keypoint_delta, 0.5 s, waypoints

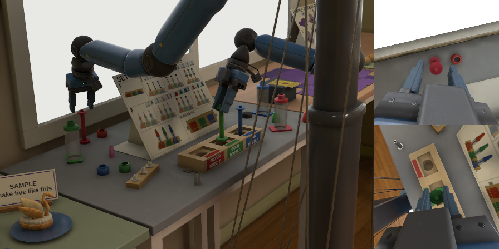R 87 544 1729, -38 87 -32, -63 0 78, 27. L -370 564 1856, -17 94 30, 87 0 49, 52. Base. Camera 1554, -1 33 95, 100 3 0

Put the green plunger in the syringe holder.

R501522499482501520516501479 L501521500498501500498500501 B500500500
